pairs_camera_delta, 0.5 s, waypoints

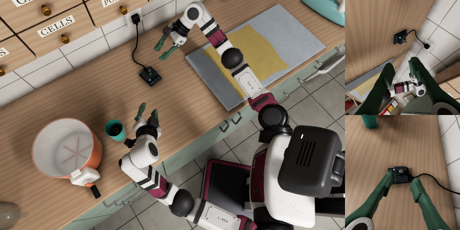R -49 -263 963, -62 55 56, -44 -83 33, 36. L -87 -15 837, -4 -61 79, -80 -46 -39, 34. Camera 960, -1 -36 -93

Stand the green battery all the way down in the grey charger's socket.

done
